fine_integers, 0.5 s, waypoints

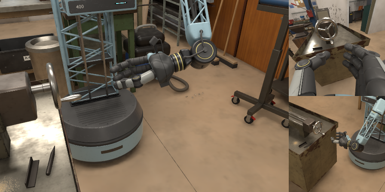R 741 -51 851, -19 -95 -24, -95 24 -18, 40, tips 0 -33 175, 30 31 177, 0 31 177, -30 31 177. Camera 1409 -250 1223, -78 33 -53, 39 92 0
74099,-5125,85118,10875,-16215,10786,4028,0,-3296,17472,3034,3061,17737,0,3062,17737,-3035,3062,17737

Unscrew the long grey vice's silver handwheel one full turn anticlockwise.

74741,-10562,83911,12051,-12221,11930,4713,0,-3667,17554,3034,3399,17788,0,3400,17788,-3034,3401,17788
